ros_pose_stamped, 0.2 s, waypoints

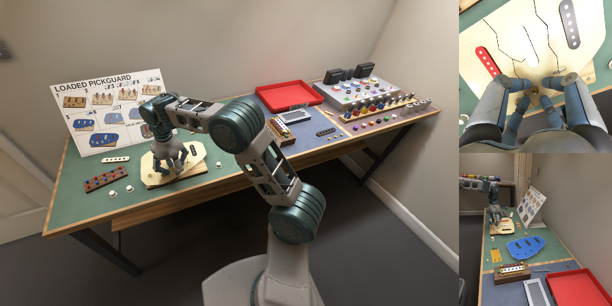R 547 245 46, 0 0 -100, -88 -48 0, 31, tips 0 -25 157, 30 0 157, 0 25 157, -28 0 158. Base. Head -13 47. Camera 18 145 647, 67 -16 -73, -23 -97 0
pose: {position: {x: 0.5474, y: 0.2451, z: 0.0455}, orientation: {x: -0.861, y: 0.509, z: 0.001, w: 0.001}}
gripper: {position: 0.0312}
thumb: {thumb_x: 0.0000, thumb_y: -0.0249, thumb_z: 0.1574}
index: {index_x: 0.0295, index_y: 0.0000, index_z: 0.1573}
middle: {middle_x: 0.0000, middle_y: 0.0253, middle_z: 0.1574}
ring: {ring_x: -0.0284, ring_y: 0.0000, ring_z: 0.1575}
base: {forward: 0.0000, left: 0.0000, turn_left: 0.000}
head: {pan: -0.230, tilt: 0.813}

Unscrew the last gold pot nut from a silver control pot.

pose: {position: {x: 0.5474, y: 0.2451, z: 0.0543}, orientation: {x: -0.861, y: 0.508, z: 0.001, w: 0.002}}
gripper: {position: 0.0152}
thumb: {thumb_x: 0.0000, thumb_y: -0.0179, thumb_z: 0.1546}
index: {index_x: 0.0192, index_y: 0.0000, index_z: 0.1537}
middle: {middle_x: 0.0000, middle_y: 0.0154, middle_z: 0.1535}
ring: {ring_x: -0.0175, ring_y: 0.0000, ring_z: 0.1536}
